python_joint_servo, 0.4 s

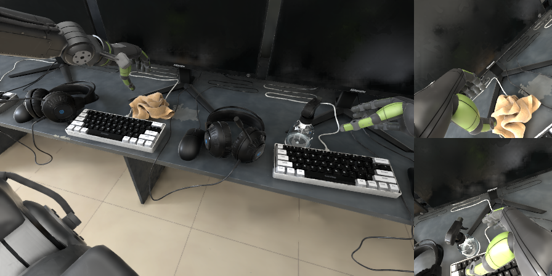R joints 94 31 -92 85 -101 37 -91, 612 18 157, -2 78 -63, 99 -9 -14, 90, tips 15 -6 124, 21 99 125, 4 99 125, -13 100 122, -28 100 105. L joints 3 123 -30 100 85 -9 34, 468 570 148, 30 13 -95, -94 -14 -32, 59, tips 15 -10 124, 21 -84 126, 4 -84 126, -12 -84 122, -28 -86 109. Torso joints 319. Camera 89 50 479, 59 42 -69, 58 -81 0
right.servo_j([1.642, 0.533, -1.613, 1.491, -1.760, 0.642, -1.595])
right.gripper.move(0.090)
right.move_thumb(0.015, -0.006, 0.124)
right.move_index(0.021, 0.099, 0.125)
right.move_middle(0.004, 0.099, 0.125)
right.move_ring(-0.013, 0.100, 0.122)
right.move_little(-0.028, 0.100, 0.105)
left.servo_j([0.057, 2.144, -0.523, 1.754, 1.486, -0.150, 0.588])
left.gripper.move(0.059)
left.move_thumb(0.015, -0.010, 0.124)
left.move_index(0.021, -0.084, 0.126)
left.move_middle(0.004, -0.084, 0.126)
left.move_ring(-0.012, -0.084, 0.122)
left.move_little(-0.028, -0.086, 0.109)
torso.move(0.319)

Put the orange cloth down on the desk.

right.servo_j([1.643, 0.531, -1.613, 1.489, -1.758, 0.644, -1.596])
right.move_ring(-0.013, 0.099, 0.121)
left.servo_j([0.167, 2.167, -0.536, 1.772, 1.726, -0.235, 0.350])
left.move_thumb(0.015, -0.010, 0.125)
left.move_little(-0.028, -0.087, 0.109)
torso.move(0.318)
